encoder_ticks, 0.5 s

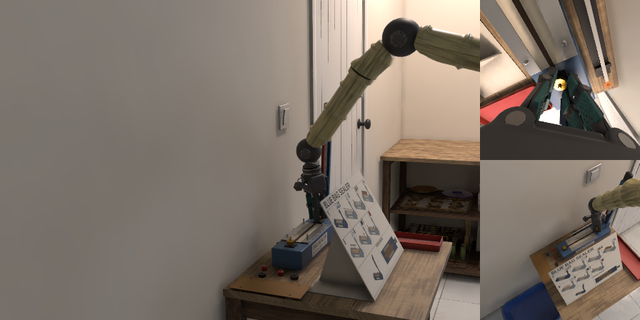R joints 116 37 -22 75 -1 -41 134, 627 -780 97, -14 -1 -99, 8 -100 0, 21. Torso joints 758. Base. Camera 1432 1053 691, -27 -94 -19, -96 28 -3
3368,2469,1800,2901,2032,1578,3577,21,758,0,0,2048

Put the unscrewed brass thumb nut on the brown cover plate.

3424,2515,1852,2968,1787,1678,3141,16,759,0,0,2048
